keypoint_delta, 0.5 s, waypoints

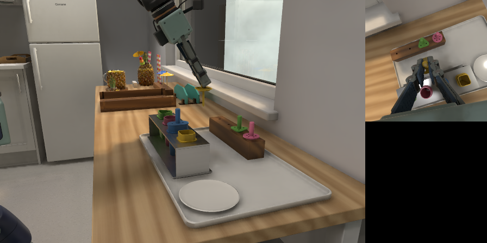R 52 107 765, 50 86 11, 22 0 -98, 11. Camera 323, 0 29 96, 100 1 0

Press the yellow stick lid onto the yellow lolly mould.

R458496398500501489495501511
